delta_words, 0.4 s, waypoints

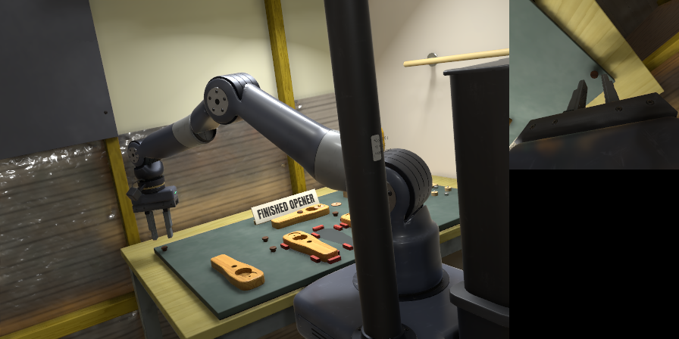R -305 374 1154, 0 100 0, -100 0 4, 30. Base. Camera 437, -3 20 98, 99 15 0

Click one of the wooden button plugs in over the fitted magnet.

R left 1 down 28 near 2 cw 1 B500500500
